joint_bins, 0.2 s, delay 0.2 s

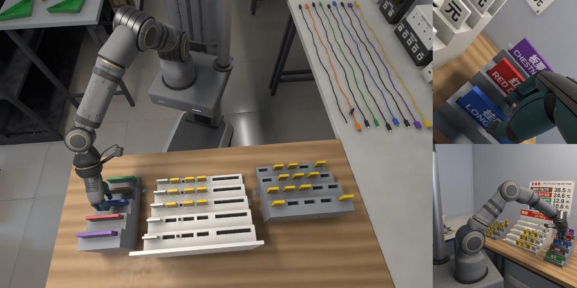R joints -6 36 -18 87 63 33 -75, 625 -2 933, 10 4 -99, 92 37 11, 9, tips 13 24 105, 13 55 105, 5 37 62. Torso joints 524. Base. Camera 683 362 1625, -43 -14 -89, -29 96 -1

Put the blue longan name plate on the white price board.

128 128 128 128 128 128 128 0 128 130 128 128 126 128 128 128 128 128 128 128 128
